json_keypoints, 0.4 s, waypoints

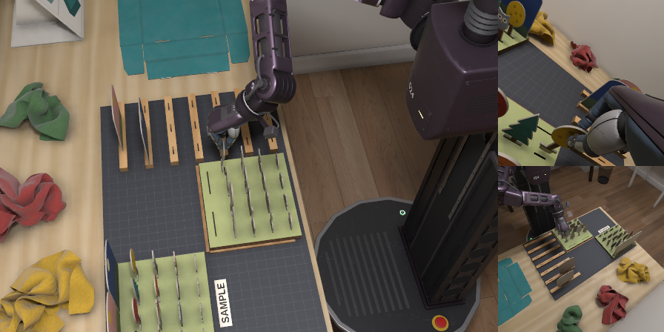R 505 -57 126, 7 -1 -100, 99 -12 7, 0, tips 13 31 105, 14 43 105, 5 37 58, -8 34 51, -18 33 47. Base. Camera 571 720 1206, -9 -55 -83, -99 16 0
{"arm": {"points": [496.5, -56.3, 246.2, 494.7, -55.8, 125.8, 514.5, -58.2, 127.1], "thumb": [12.6, 31.5, 105.1], "index": [14.1, 42.5, 105.2], "middle": [5.1, 36.7, 57.7], "ring": [-8.4, 34.5, 51.0], "little": [-17.9, 33.2, 46.5]}, "base": [0.0, 0.0, 0.000]}

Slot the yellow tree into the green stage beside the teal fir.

{"arm": {"points": [502.1, -57.4, 240.8, 493.8, -56.9, 120.6, 513.6, -59.3, 120.9], "thumb": [12.6, 37.9, 103.1], "index": [14.3, 41.5, 104.2], "middle": [4.9, 36.7, 58.2], "ring": [-8.5, 34.6, 50.7], "little": [-17.6, 33.2, 46.5]}, "base": [-0.1, 0.0, 0.000]}
